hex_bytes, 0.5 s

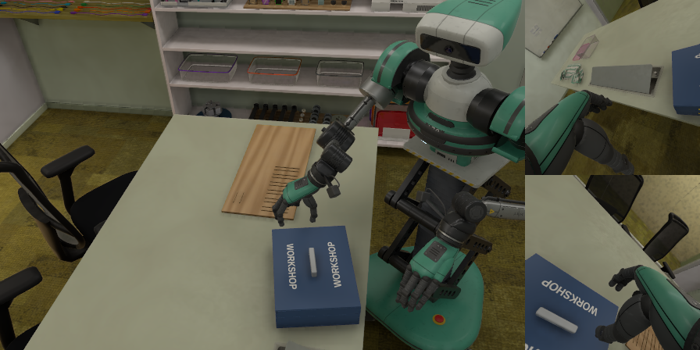R 35 982 1009, -1 100 0, -100 -1 -1, 70, tips 15 4 124, 24 89 126, 7 89 125, -9 39 65, -21 39 59. L 300 951 740, -1 100 0, 79 1 62, 96, tips 15 12 123, 21 -106 124, 4 -106 125, -13 -107 122, -28 -104 102. Base. Camera 1196, -4 63 78, 100 6 0

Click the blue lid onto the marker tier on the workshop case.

75887E78C8008008004458008008008008008008008008007F480B808800800800800800800800800800000800800800800800800800800800800800800800800800800800800
